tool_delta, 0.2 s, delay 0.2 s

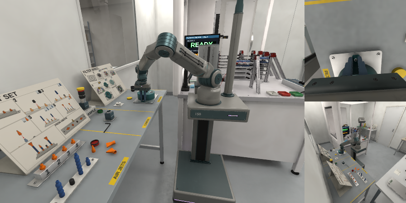R -86 388 1083, -1 100 0, -97 -1 24, 13. Base. Camera 420, -2 35 93, 100 5 0

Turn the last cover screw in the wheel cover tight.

R511505500500500500499 B500500500
